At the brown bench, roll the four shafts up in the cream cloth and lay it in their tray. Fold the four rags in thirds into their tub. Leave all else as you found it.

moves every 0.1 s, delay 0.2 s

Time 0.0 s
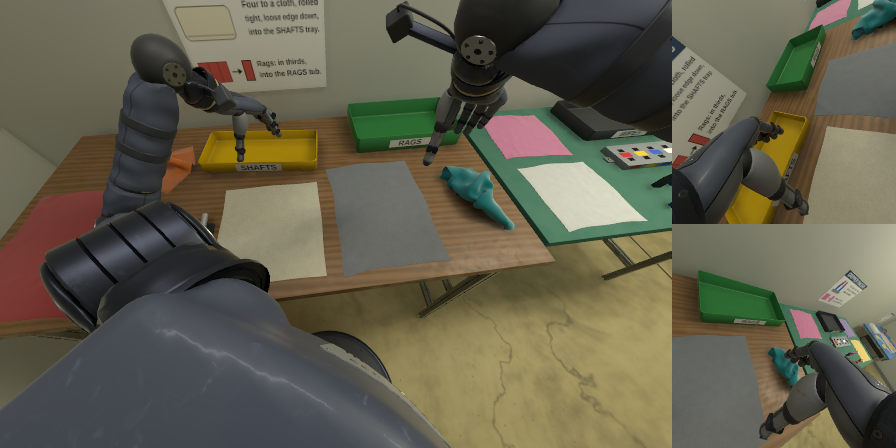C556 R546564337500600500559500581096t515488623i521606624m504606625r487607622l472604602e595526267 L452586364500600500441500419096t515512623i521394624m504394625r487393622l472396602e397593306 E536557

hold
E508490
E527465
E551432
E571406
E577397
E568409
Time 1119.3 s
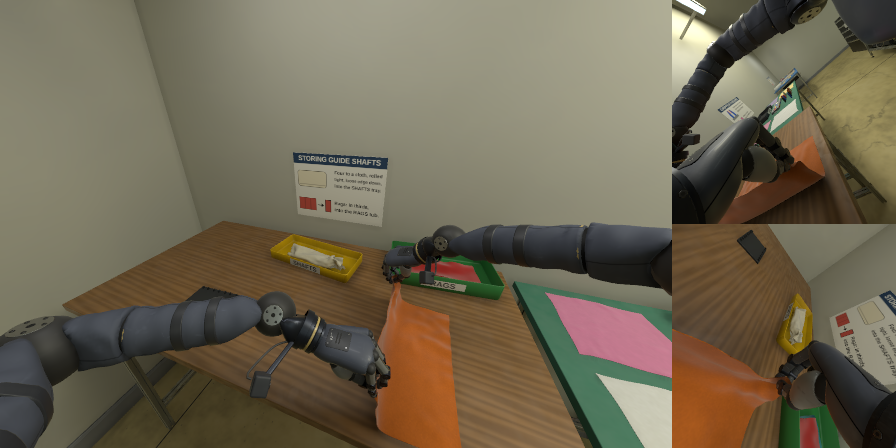C526 R542612382511597524416496553000t515547621i522557625m505556624r487552622l472554610e599537298 L514612309545589495415545527000t510457624i520454624m504446627r487453622l472451610e397576299 E500526

R483516506499500497500 L484517505
R483517506498500497500 L484517506499500498500e490510489
R484516506498500497500 L484517506e491511489
R484516506498500497500 L484517506500500498500e492513488
R484516506499500497500 L484517506500500498500
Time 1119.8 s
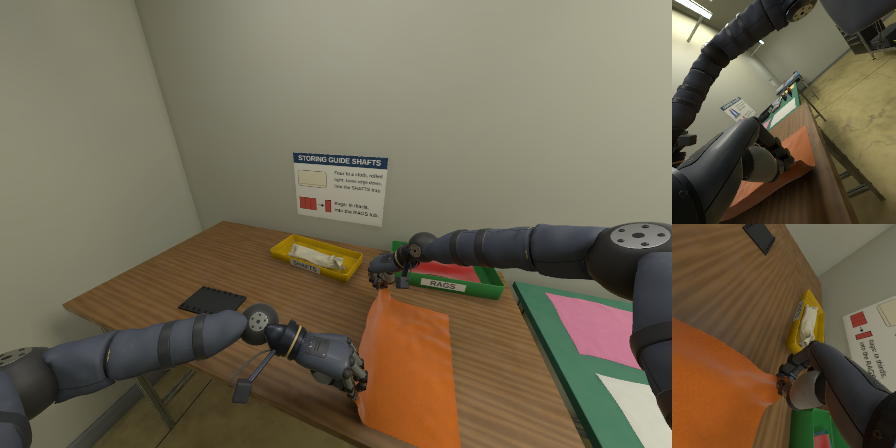C526 R534620385516597520416503553000t515547621i522557625m505556624r487552622l472554610e588540305 L506620312548587494416548526000t510457624i520454624m504446627r487453622l472451610e391583293 E500526

R483517506499500497500 L483517506499500498500
R479519508498500496500 L478519507498501496500
R474520509497500495500 L474520509498500493500
R471514510497500495500e466520511 L472515510498500493500
R473506510e475521508 L473508510498500495500
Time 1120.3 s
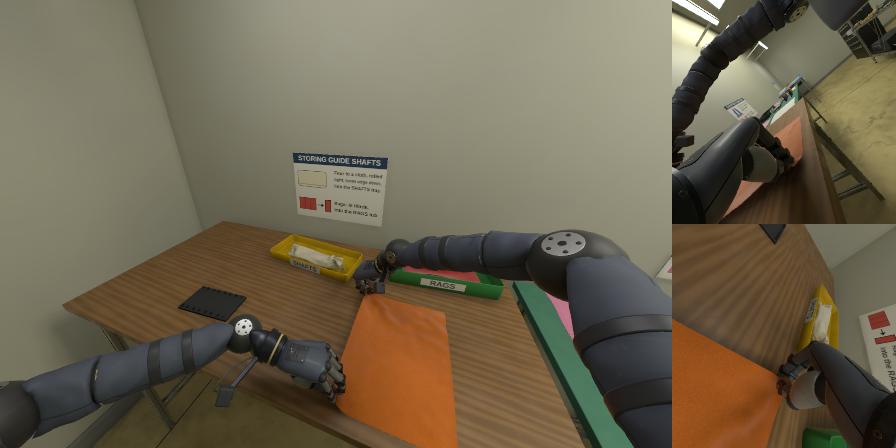C526 R523630389522596516416511553000t515547621i522557625m505556624r487552622l472554610e573546311 L495630316554584492420554525000t510457624i520454624m504446627r487453622l472451610e387592285 E500526

R484502506e487514504 L484502506499500497500
Re496504501
hold
R501499500500500499500
hold
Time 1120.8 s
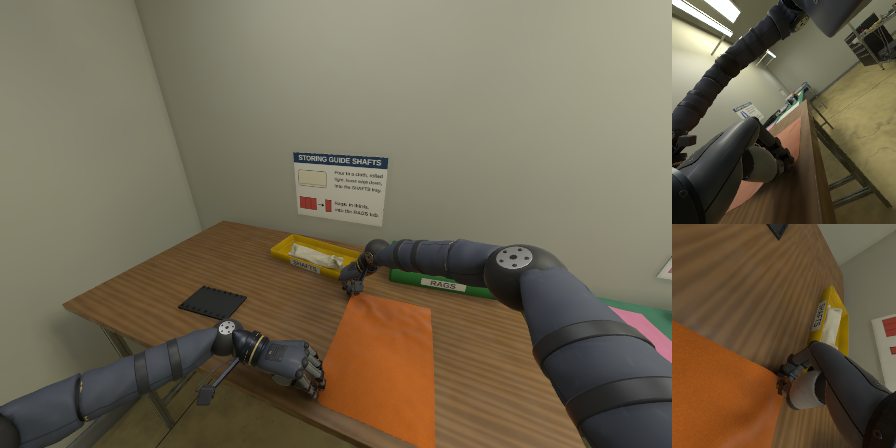C526 R516632392525596515416513553000t515547621i522557625m505556624r487552622l472554610e566552313 L488632318559580491423559524000t510457624i520454624m504446627r487453622l472451610e384594281 E500526

R500499500500500500500
L500500500
hold
R500500500 E497505
E486524
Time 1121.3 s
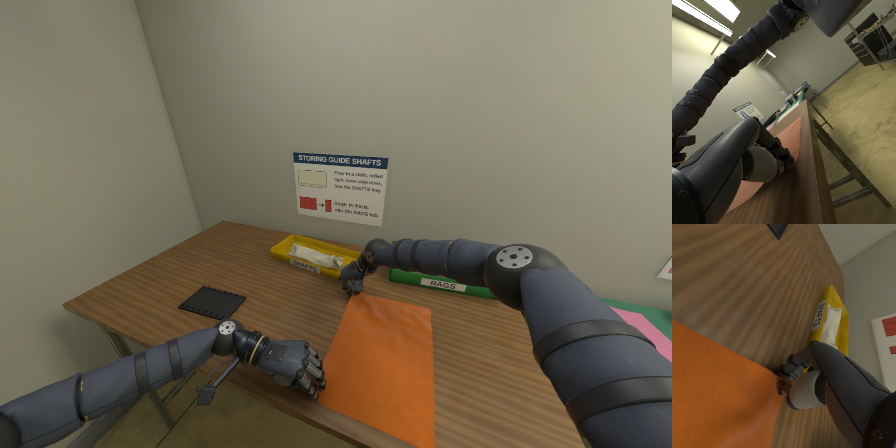C526 R516632392525596515416514553000t515547621i522557625m505556624r487552622l472554610e566552313 L488632318558581491423559524000t510457624i520454624m504446627r487453622l472451610e385594281 E500526

E469554
E453581
E447592
E455579
E471550
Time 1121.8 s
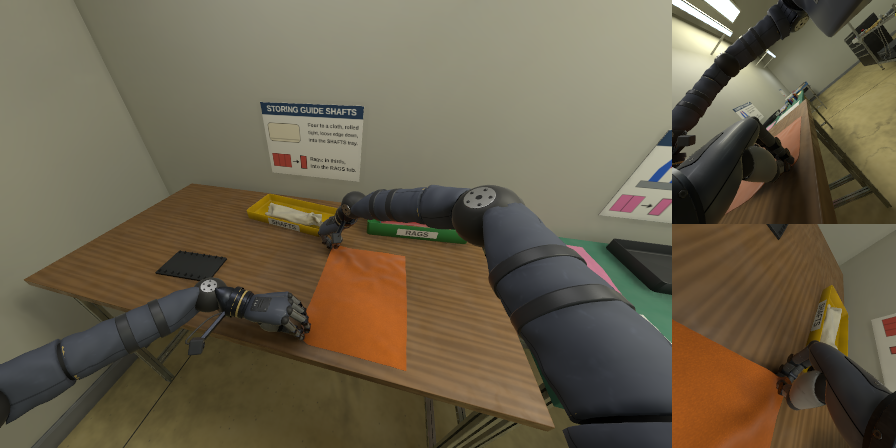C542 R488626395522596519409514538000t515547621i522557625m505556624r487552622l472554610e551546325 L473626317559581501420559511000t510457624i520454624m504446627r487453622l472451610e377588263 E491542

hold
hold
hold
hold
hold
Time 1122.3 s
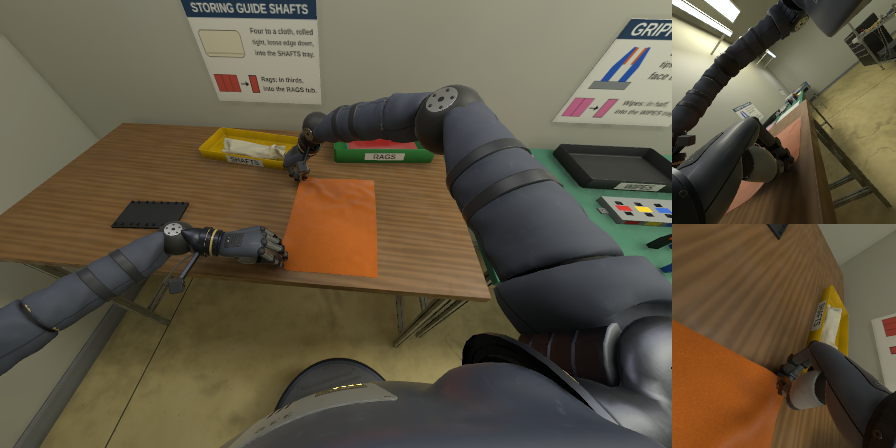C552 R471622395520596521405514529000t515547621i522557625m505556624r487552622l472554610e541542332 L464622316559581507419559502000t510457624i520454624m504446627r487453622l472451610e375584252 E485552

hold
R498500500t501506498 L500498500t507483494i500507497
R496499499t501500500i499496498m499500500r500503500l500503500 L499497500t506489496i500503499m501506496r500498500l500497500
R495499499t500491503i499502500m499504501r500507500l500505500 L499496500t506504499i501490501m500495498r500490500l499489500
R495499499t500486503i499504500m500506501r500508500l500507500 L499497500t505502500i500492501m500500498r500494500l499494500
R494499499t500482503i500509500m500509501r500508500l500510500 L500497500t506512501i500484501m500493499r500489500l500491500
R494498499t500488501i500507500r500508500l500509500 L499496500t504517501i500482500m500489499r500488500l500490500
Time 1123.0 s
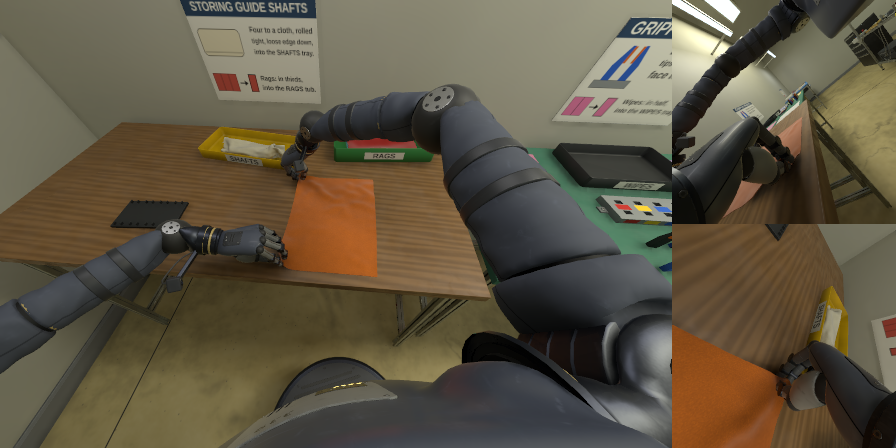C552 R470622395520596521405514529001t515542623i521558625m504558625r487557622l472558610e540542332 L464621316559581507419559502000t511458623i521450625m504444626r487447622l472445610e374584252 E485552

R495493498t500494500 L495494500t501514500i500486499m500490499
R496487498t500499500m500501500 L490493501t500506500i500495500m500495500r500493500l501493500
R496483497 L488492501t499500500l501496500
R497482496t500497500i500504500m500503500r500504500l500504500 L489491501t499500500i500500501m500498500r500497500l500495500e495491498
R503477495500501502500 L494485503499498503500m500498500
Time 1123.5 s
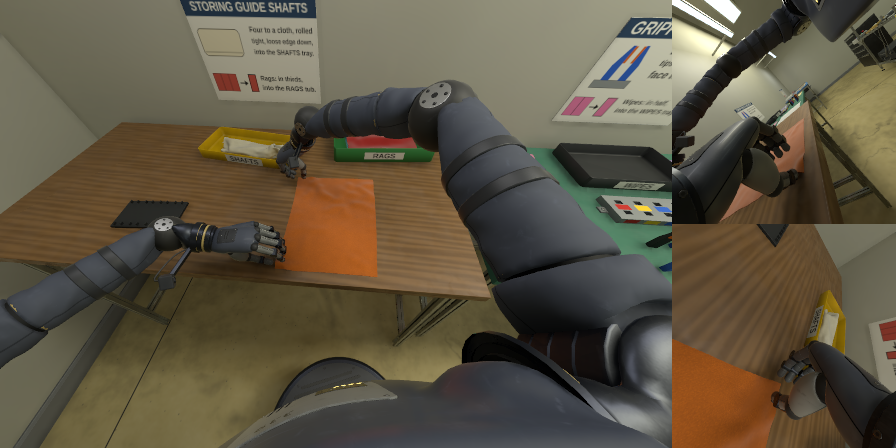C552 R467617394520596521405514529023t515528624i521565625m504566625r487566622l472568610e538540332 L461618317559581507419559502026t516474624i521432625m504433625r487433622l473433610e373582251 E485552

R511471495501503504500t500496500m500504500 L498478504499495507500t500503500i500497500m500496500r500497500l500496500
R515468494501504505500t500495500i500504500m500505500r500504500l500504500 L501475504499494509500
R515468493501503505500r500504500 L502474503498494509500t500504500i500497500m500497500r500496500l500497500
R514469493500503504500t500494500i500507500m500506500r500507500l500507500 L501474504498493509500m500498500l500497500
R512472494500503504500t500495500r500505500 L500477505498494508500i500498500
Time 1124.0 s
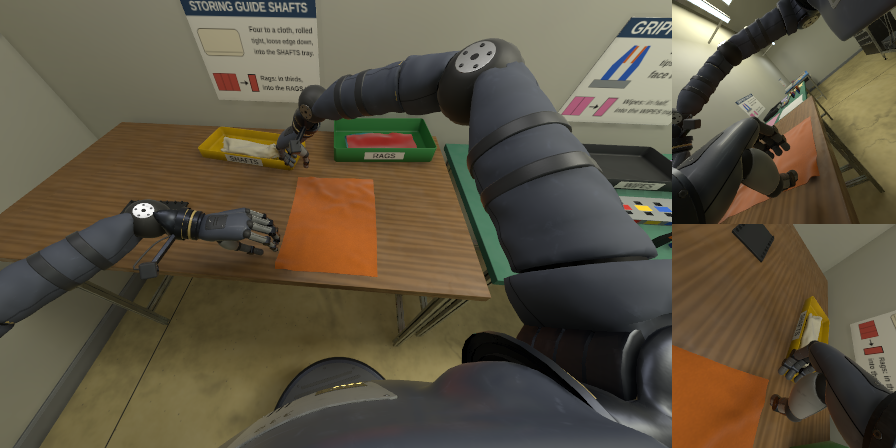C552 R471602391515596522406507533035t515522624i521571625m504572625r487572622l472574610e547527330 L459607319549587509413549495032t515477624i521430625m504429625r487429622l473427610e370572252 E485552

R507482496 L500485503499496504500
R503493498
hold
hold
hold
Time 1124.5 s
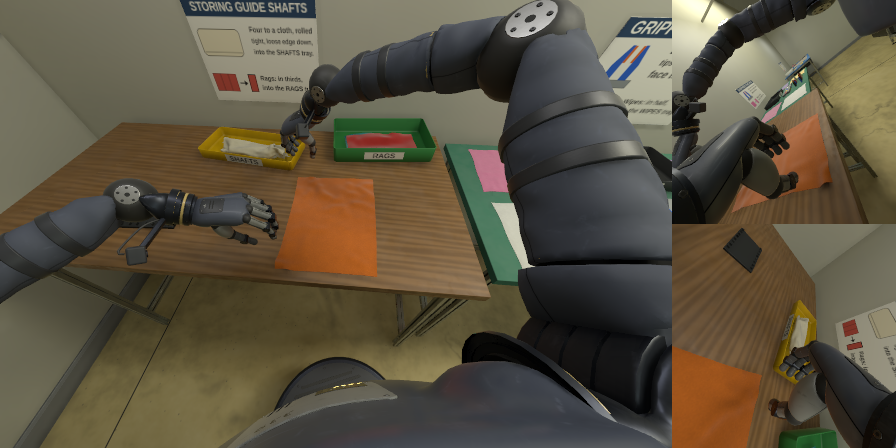C552 R475595389512597521407504535044t515517624i521577625m504576625r487577622l473579610e553521328 L458601320542590510410543488035t515478624i521428625m504428625r487427622l472425610e369566252 E485552

hold
R500500499500500501500
R496500498500499503500
R491500495499498506500
R485498490497497510500e507506502
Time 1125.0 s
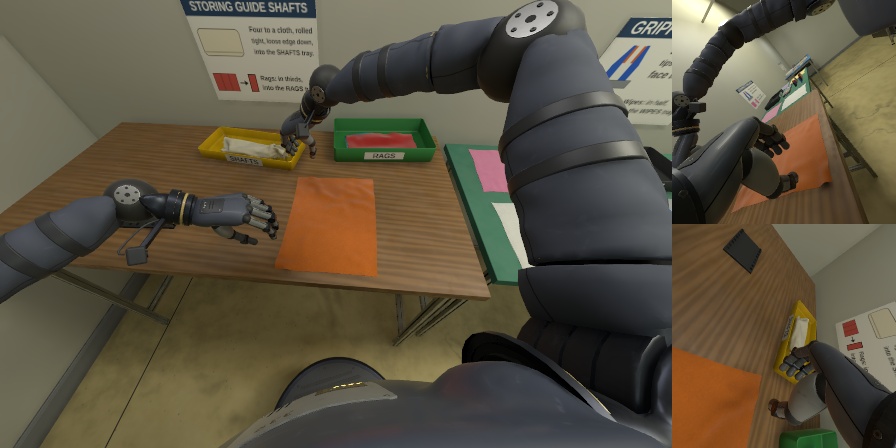C552 R474595388510597521406502535044t515517624i521577625m504576625r487577622l472579610e554521328 L458601320542590510410543488035t515478624i521428625m504428625r487427622l472425610e369567252 E485552

R480495487496496515500e510507502
R477490485497497520500e513508502
R475484485497498524500e517511502
R476478487497500527500e519515503
R479472492498504529500e521516502
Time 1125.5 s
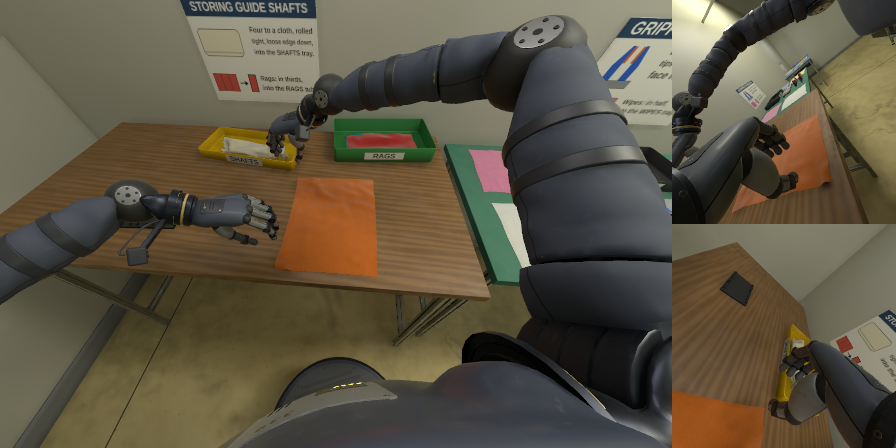C552 R463592382484597517407480531044t515517624i521577625m504576625r487577622l473579610e558524329 L458601320542590510410543488035t515478624i521428625m504428625r487427622l472425610e369567252 E485552

R486467498499508530500e523518501
R496464506499513530500e525519500
R508466514498518528500e526520499
R521471520497523524500e527522498
R533480523495527518500e528522496
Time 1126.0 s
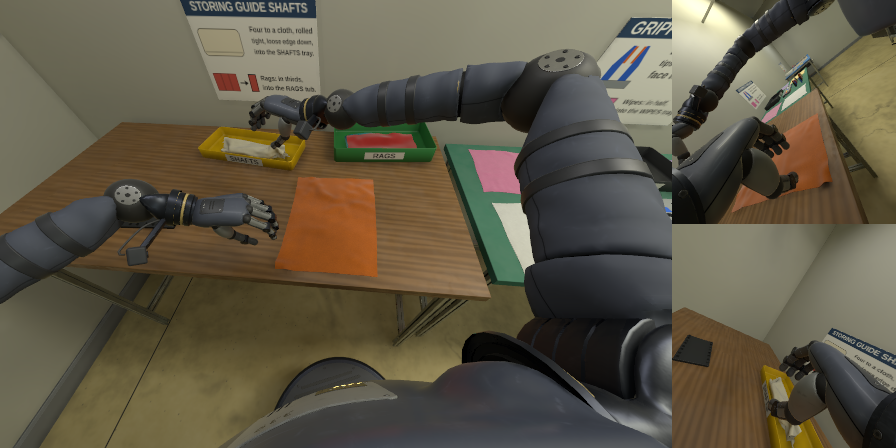C552 R455572382437574522440435546044t515517624i521577625m504576625r487577622l472579610e571534330 L458601320542590510410543488035t515478624i521428625m504428625r487427622l472425610e369567252 E485552

R543492524492530512500e528521494
R551504520488530506500e528519492
R556515513485529500500e526518491
R557525504483526495500e525517490
R557532493481523491500e524515489
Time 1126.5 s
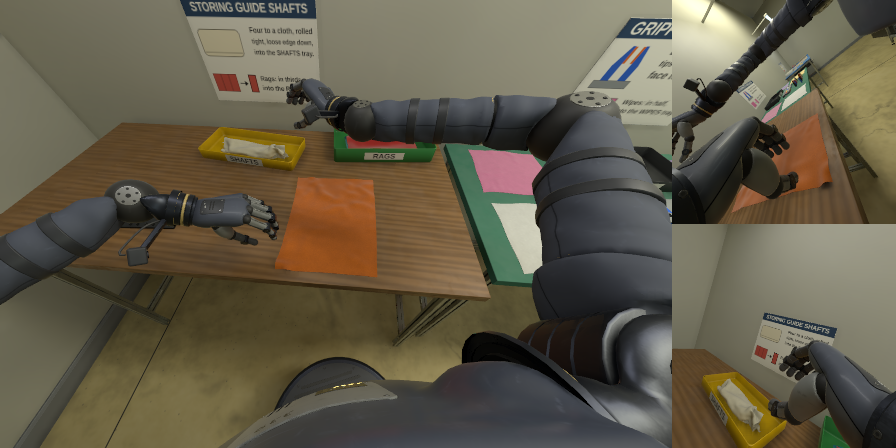C552 R479570394442568545485438577044t515517624i521577625m504576625r487577622l473579610e586545326 L458601320542590510410543488035t515478624i521428625m504428625r487427622l472425610e369567252 E485552

R554535484479519487500e521512489
R550535475478514485500e520510489
R545533469478509485500e518508489
R539528467479506486500e517507489
R533522467481504487500e513507491
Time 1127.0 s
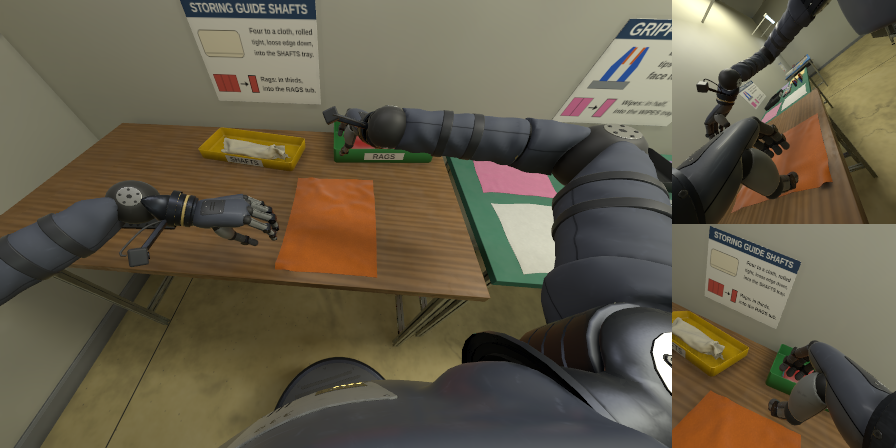C552 R508589384473592528503472596044t515517624i521577625m504576625r487577622l473579610e598552320 L458602320542590510410543488035t515478624i521428625m504428625r487427622l472425610e369567252 E485552

R527517469484502489500e511505492
R521513474487500491500e508501494
R515508481490499493500e505501496 Le500497501
R508504489494500496500
R503502495
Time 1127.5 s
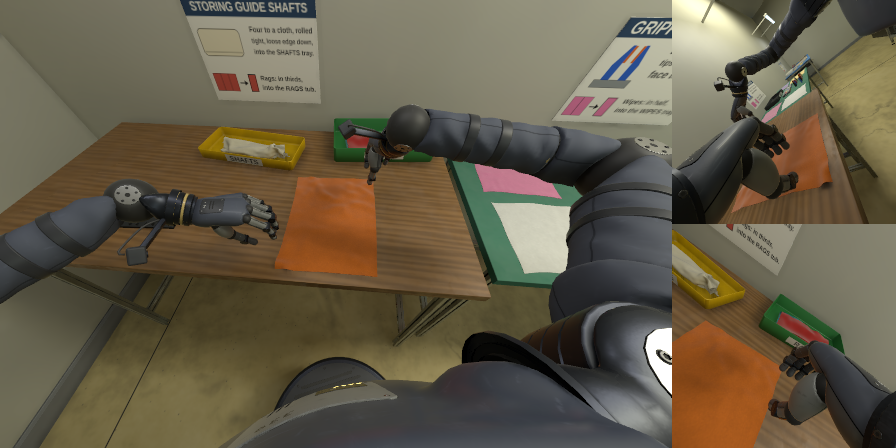C552 R523597368492600502503498600044t515517624i521577625m504576625r487577622l473579610e604553316 L459601320542590510410543488035t515478624i521428625m504428625r487427622l472425610e369566253 E485552

hold
hold
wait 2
L503500510498493502500t500501500m500499500
L505500520495487503500i500499500r500499500
L507500524494484504500
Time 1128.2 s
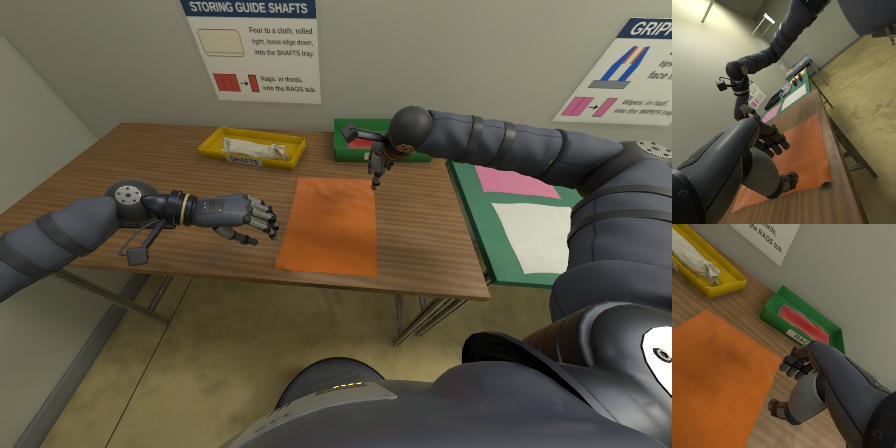C552 R524598367493600500503500600044t515517624i521577625m504576625r487577622l473579610e604554316 L458601320541590511410543487036t515478624i521428625m504428625r487427622l473425610e369565253 E485552

L506500524494483504500t500501500m500499500l500499500
L507499524495483504500
L506500524495483503500t500501500e506478516
L506500523495483503500e509474519
R500500500 L506499523495483504500t500501500i500499500m500499500r500499500l500499500e511475520
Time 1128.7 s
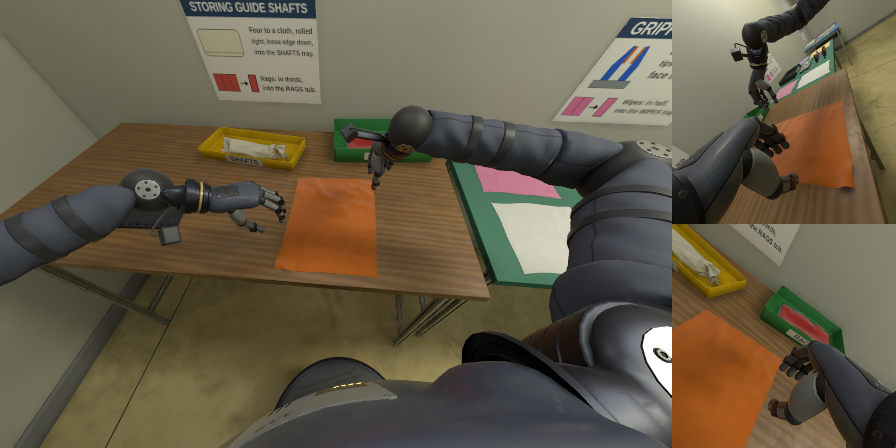C552 R524598367493600501503500600044t515517624i521577625m504576625r487577622l473579610e604554316 L462602333532594511416533457038t515479624i521427625m504426625r487426622l472424610e372557262 E485552

L507499524495483504500e514477521
L507499524495483503500t500501500i500499500e516475521
L506500524495483503500e518478521
L506500524494483504500t500501500i500499500m500499500r500499500l500499500
L506500524494483504500
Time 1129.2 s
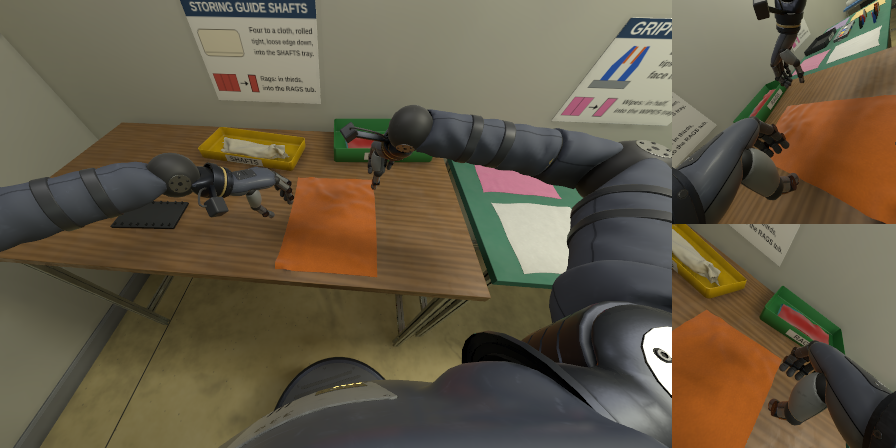C552 R524598367493600501503500600044t515517624i521577625m504576625r487577622l473579610e604554316 L465601346523597510432523430040t515480624i521426625m504426625r487425622l472423610e380544273 E485552

L506500524495482503500t501501500
L507499525495482503500
L507499524495483503500t500501500i500499500r500499500l500499500
L507499524495483504500t500501500
L506500525495483504500m500499500
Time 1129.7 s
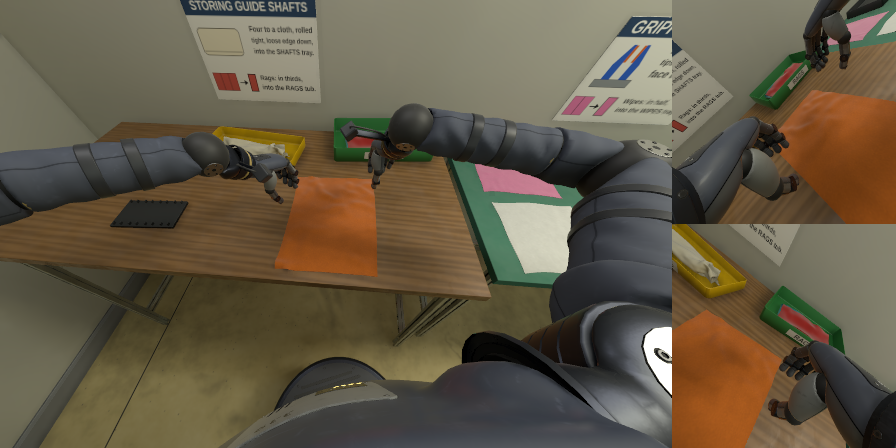C552 R524598367493600501503500600044t515517624i521577625m504576625r487577622l473579610e604554316 L468601359514599505457511411042t515481624i521425626m504425625r487424622l472423610e392539284 E485552

L506500525495483503500t500501500
L506501522495484503500
L504500513497490502500
L501500505
Le501496500
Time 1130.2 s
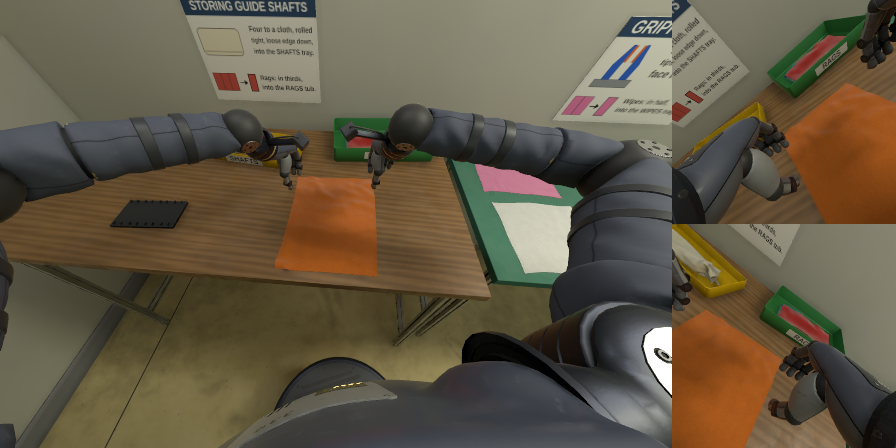C552 R524598367493600501503500600044t515517624i521577625m504576625r487577622l473579610e604554316 L471602371507600499485500401044t515482624i521424626m504424625r487424622l472422610e405538293 E485552

hold
hold
R501515501500499500500 L501513499
R501530502 L500526499501499500500
R501538502501499500500 L500532499
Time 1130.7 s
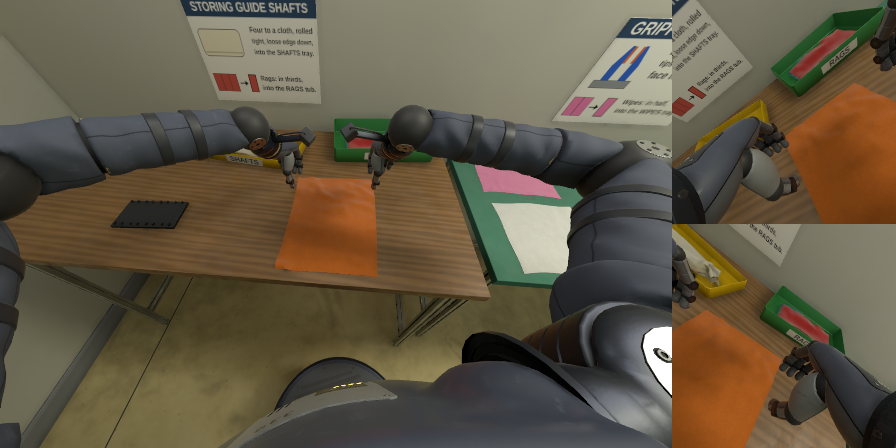C552 R524598367493600501503500600044t515517624i521577625m504576625r487577622l473579610e604555316 L470602372507600499486500401044t515483624i521424626m504424625r487424622l472422610e405538294 E485552

R500537502501499500500 L499531500501499500500
R500536501501499500500 L499530500501499500500e503514503
R500534501501499500500 L500529499501499500500
R500525500501499500500 L500522499
R501514500e499503500 L500513500
